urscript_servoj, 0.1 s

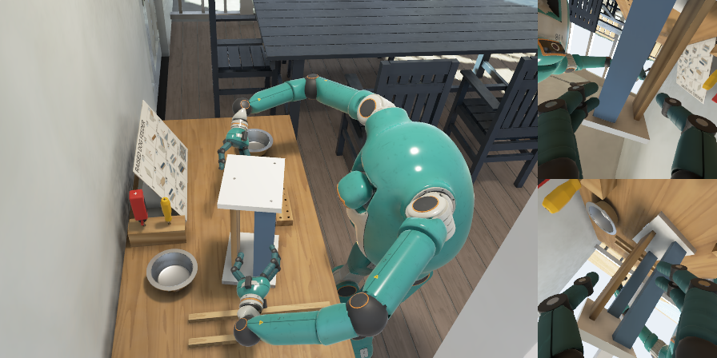R joints 47 72 -37 93 -49 56 -22, 506 -213 226, 20 84 -51, -78 -18 -60, 80, tips 0 -49 146, 12 48 146, -12 48 146. L joints 75 65 -92 72 13 81 -11, 464 168 244, -20 -98 0, 92 -18 -35, 80, tips 0 49 146, 12 -48 147, -12 -48 147. Torso joints 478. Base. Camera 566 958 1283, -11 -72 -68, -99 12 4
servoj([0.8229, 1.2567, -0.6532, 1.6211, -0.8525, 0.9724, -0.3777]) # right
rq_move(94) # right
set_thumb([0.000, -0.049, 0.146]) # right
set_index([0.012, 0.048, 0.146]) # right
set_middle([-0.012, 0.048, 0.146]) # right
servoj([1.3169, 1.1355, -1.6132, 1.2650, 0.2223, 1.4116, -0.1858]) # left
rq_move(93) # left
set_thumb([0.000, 0.049, 0.146]) # left
set_index([0.012, -0.048, 0.147]) # left
set_middle([-0.012, -0.048, 0.147]) # left
set_torso([0.478])
set_base([0.000, 0.000, 0.0000])

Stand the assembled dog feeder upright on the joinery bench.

servoj([0.6910, 1.2404, -0.6077, 1.6724, -0.7108, 0.9283, -0.3346]) # right
rq_move(93) # right
set_index([0.012, 0.047, 0.146]) # right
servoj([1.2718, 1.1257, -1.5808, 1.2684, 0.1989, 1.4014, -0.3203]) # left
set_thumb([0.000, 0.049, 0.145]) # left
set_base([0.000, 0.000, 0.0001])
